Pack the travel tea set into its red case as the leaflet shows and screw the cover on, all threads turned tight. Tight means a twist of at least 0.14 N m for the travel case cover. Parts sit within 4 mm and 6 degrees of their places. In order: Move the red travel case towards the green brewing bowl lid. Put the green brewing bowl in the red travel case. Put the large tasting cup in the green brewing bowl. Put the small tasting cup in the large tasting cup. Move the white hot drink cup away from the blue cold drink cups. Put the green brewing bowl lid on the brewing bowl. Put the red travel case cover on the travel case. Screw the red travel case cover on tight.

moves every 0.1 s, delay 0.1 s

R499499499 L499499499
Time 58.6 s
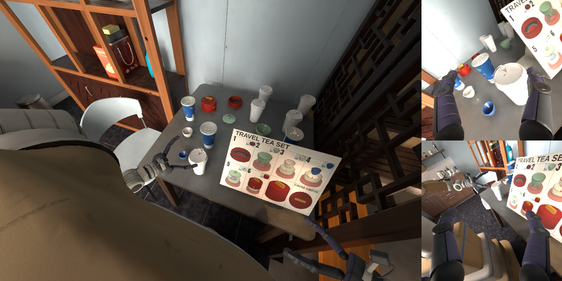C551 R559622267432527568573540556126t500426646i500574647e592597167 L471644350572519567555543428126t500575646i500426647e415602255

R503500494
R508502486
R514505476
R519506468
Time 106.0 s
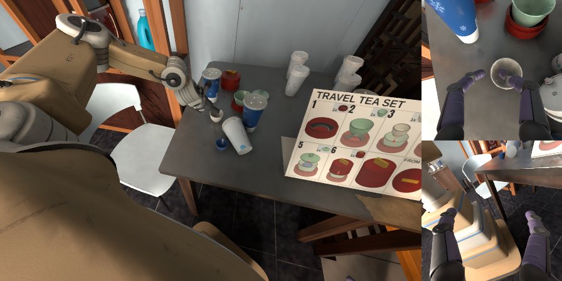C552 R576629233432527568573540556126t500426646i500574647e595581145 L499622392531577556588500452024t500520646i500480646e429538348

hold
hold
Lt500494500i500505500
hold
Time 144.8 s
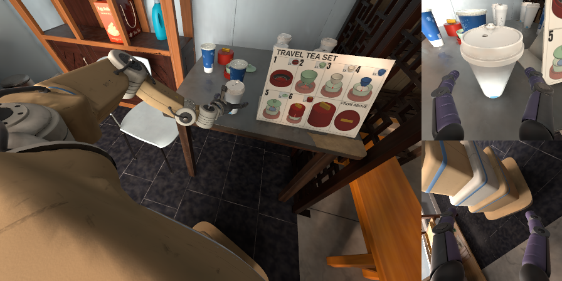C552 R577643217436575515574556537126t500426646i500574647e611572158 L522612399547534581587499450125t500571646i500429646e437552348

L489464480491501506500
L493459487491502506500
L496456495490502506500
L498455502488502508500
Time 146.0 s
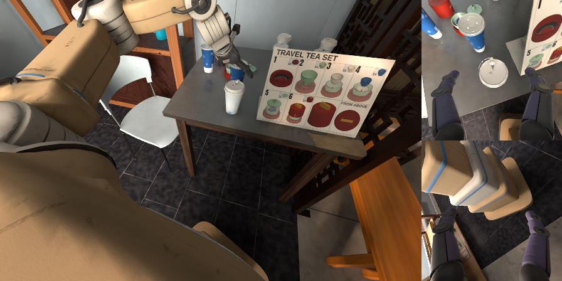C552 R577643217436575515574556537126t500426646i500574647e611572158 L522578402535578552583500444125t500571646i500429646e448527348

L499498500
hold
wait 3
L499499500
hold
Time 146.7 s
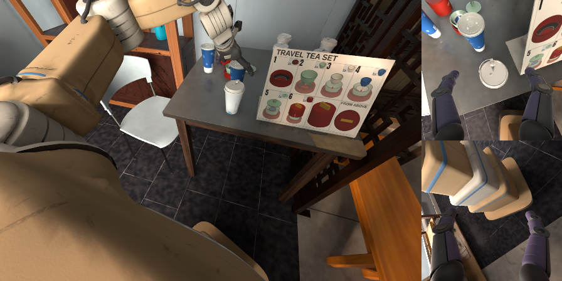C552 R577643217436575515574556537126t500426646i500574647e611572158 L522578403534579551583500444125t500571646i500429646e449526348

L498499500
hold
hold
L499499499
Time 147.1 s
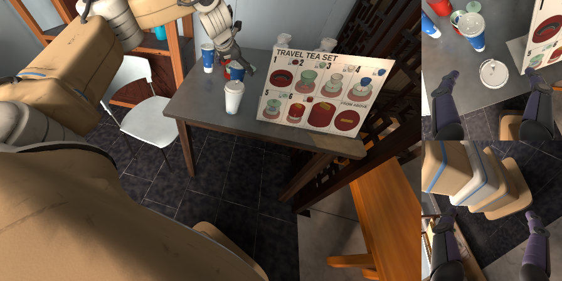C552 R577643217436575515574556537126t500426646i500574647e611572158 L522578403534579551583500444125t500571646i500429646e449526348

B503502499
B508506498
B514510496
B520514495
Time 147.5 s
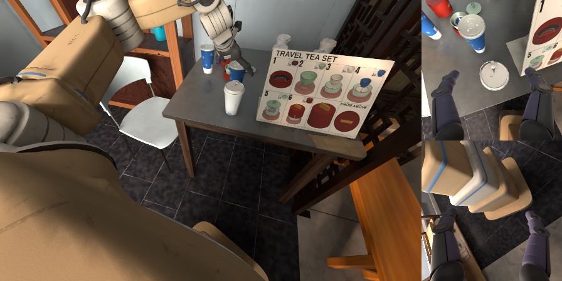C551 R577643217436575515574556537126t500426646i500574647e611572159 L522578403534579551583500444125t500571646i500429646e449526349

B525517493
B529521492
B534524491
B538526490
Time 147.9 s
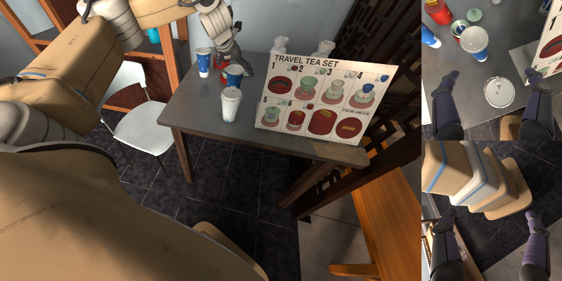C551 R577643217436575515574556537126t500426646i500574647e611572158 L522578403534579551583500444125t500571646i500429646e449526349

B541529489
B544531488
B546533487
B548533487
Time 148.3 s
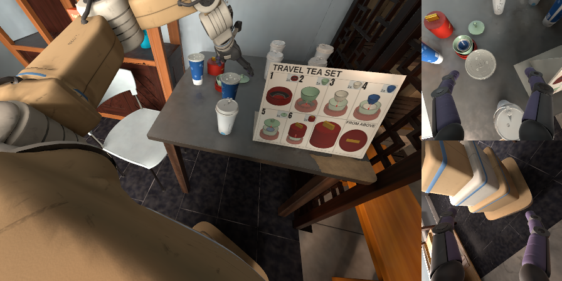C552 R577643217436575515574556537126t500426646i500574647e611572158 L522578403534579551583500444125t500571646i500429646e449526348

B550534487
B549534487
B548534487
B547533487
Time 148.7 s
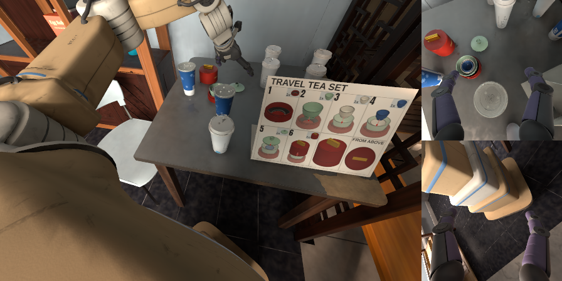C552 R577643217436575515574556537126t500426646i500574647e611572157 L522578403534579551583500444125t500571646i500429646e449526348

B545532487
B543530488
B539527490
B537526490
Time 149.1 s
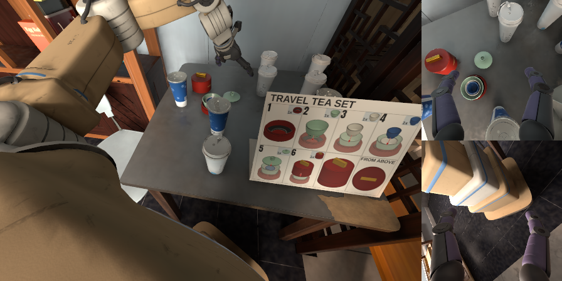C552 R577643217436575515574556537126t500426646i500574647e611572157 L522578403534579551583500444125t500571646i500429646e449526348

B532522491
B527519493
B521515494
B516512495
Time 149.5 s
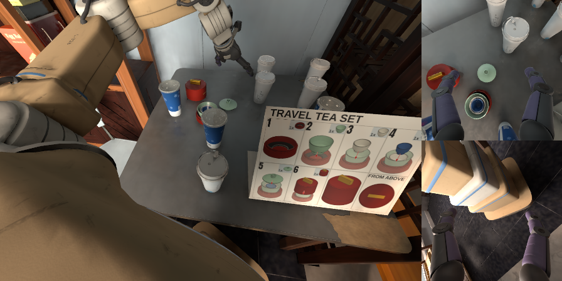C552 R577643216436575515574556536126t500426646i500574647e611572157 L522578402534579551583500444125t500571646i500429646e448526347

B511508497
hold
hold
hold
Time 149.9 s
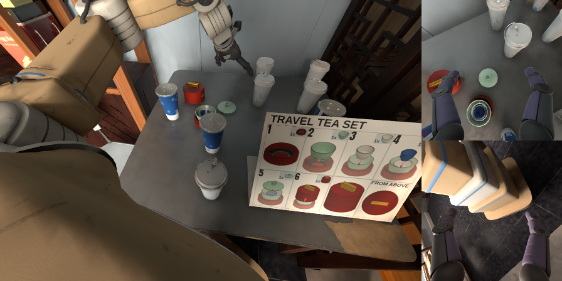C552 R577643216436575515574556537126t500426646i500574647e611572157 L522578403534579551583500444125t500571646i500429646e448526348

hold
hold
hold
hold
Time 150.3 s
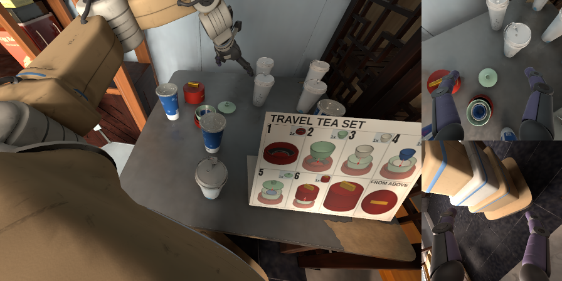C552 R577643217436575515574556537126t500426646i500574647e611572158 L522578403534579551583500444125t500571646i500429646e449526348

hold
L498508501t500491500i500510500
L497519502500500499500t500488500i500513500
L496529504i500512500
L495536505500501500500t500493500i500512500
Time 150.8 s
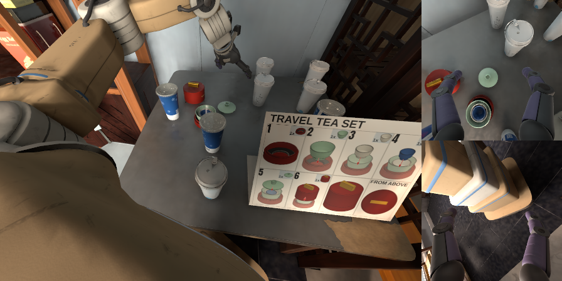C552 R577643217436575515574556537126t500426646i500574647e611572158 L522584404535579551583500444105t500561646i500440647e447531349

L494540506500501500500t500495500i500512500
L494541506t500495500i500512500
L495539505t500494500i500512500
L495535505t500493500i500512500
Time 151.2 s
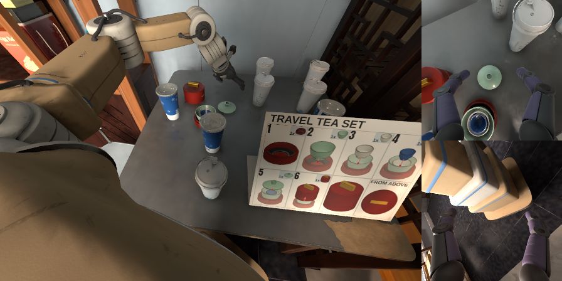C552 R577643217436575515574556537126t500426646i500574647e611572158 L520601406535579550582500443085t500554646i500453647e446540349

L496527504t500492500i500512500
L496521502t500492500i500505500
L498512500t500492500i500505500
Lt500492500
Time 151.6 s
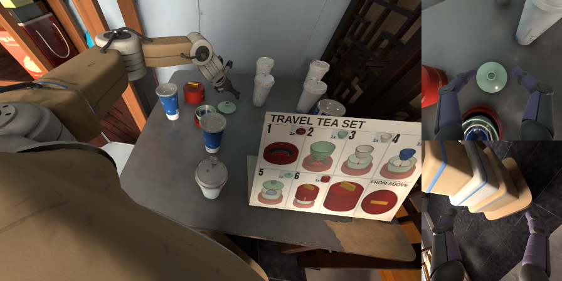C552 R577643217436575515574556537126t500426646i500574647e611572158 L519613408535579550582500443064t500545647i500464647e446544349

Lt500490500
Lt500497499i500507499
Lt500487497i500522495
Lt500495499i500507499
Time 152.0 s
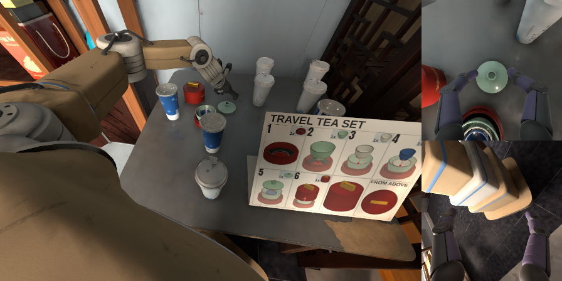C552 R577643217436575515574556537126t500426646i500574647e611572158 L519613408535579551582500443050t500536646i500469646e446545349

L499498500t500499500i500494501
hold
Lt500503501
hold
